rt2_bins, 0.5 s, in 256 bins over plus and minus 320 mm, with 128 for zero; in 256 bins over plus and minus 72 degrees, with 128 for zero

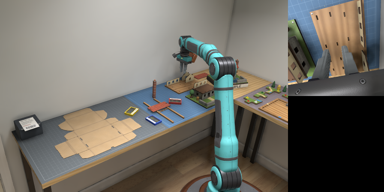R 768 -326 142, -1 0 -100, 100 0 -1, 24. Base. Camera -554 1078 942, 69 -55 -47, -61 -79 3

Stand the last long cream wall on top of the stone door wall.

0 152 134 104 128 128 128 199 128 128 128
